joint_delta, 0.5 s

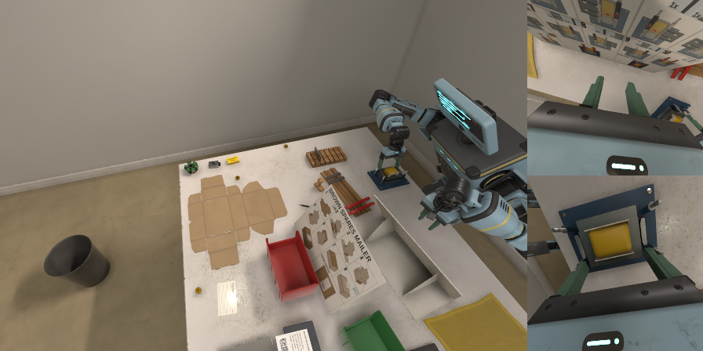R joints 136 42 -90 130 101 -81 -8, 393 -115 68, 0 16 -99, 100 10 2, 101. L joints 153 54 -91 96 109 -109 61, 506 321 221, 0 -1 -100, 28 -96 1, 40. Torso joints 263. Base. Camera 1188 733 1107, -7 -65 -75, -99 15 -3

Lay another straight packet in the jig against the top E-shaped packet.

R567497545415605431426500 L500498499497499499500500 B500500500
